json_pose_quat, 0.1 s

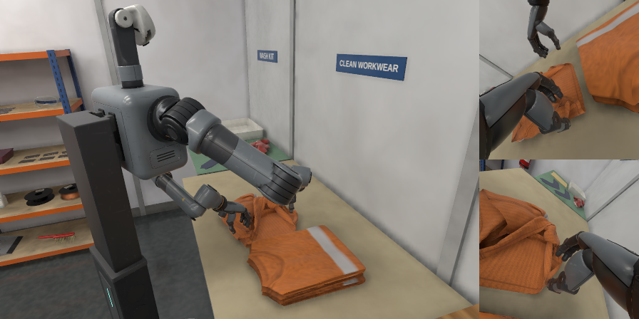R 542 -199 126, 4 2 -100, 61 79 4, 51, tips 17 13 123, 27 80 125, 6 81 125, -16 80 121. L 327 -118 89, 9 -2 -100, -99 13 -9, 45, tips 17 -16 123, 26 -78 124, 6 -78 125, -15 -78 121. Base. Camera -320 -872 791, 61 69 -38, 73 -68 -6
{"right": {"position": [0.542, -0.199, 0.126], "rotation": [0.013, 0.323, 0.946, 0.016], "gripper": 0.051, "thumb": [0.017, 0.013, 0.123], "index": [0.027, 0.080, 0.125], "middle": [0.006, 0.081, 0.125], "ring": [-0.016, 0.080, 0.121]}, "left": {"position": [0.327, -0.118, 0.089], "rotation": [0.026, -0.659, 0.751, -0.038], "gripper": 0.045, "thumb": [0.017, -0.016, 0.123], "index": [0.026, -0.078, 0.124], "middle": [0.006, -0.078, 0.125], "ring": [-0.015, -0.078, 0.121]}, "base": [0.000, 0.000, 0.000]}

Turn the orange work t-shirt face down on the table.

{"right": {"position": [0.540, -0.185, 0.154], "rotation": [0.006, 0.294, 0.956, 0.011], "thumb": [0.017, 0.012, 0.123], "index": [0.027, 0.081, 0.124], "middle": [0.006, 0.081, 0.124]}, "left": {"position": [0.322, -0.115, 0.107], "rotation": [0.026, -0.632, 0.773, -0.035], "thumb": [0.017, -0.016, 0.124], "index": [0.027, -0.077, 0.124], "middle": [0.006, -0.079, 0.124], "ring": [-0.015, -0.077, 0.121]}}
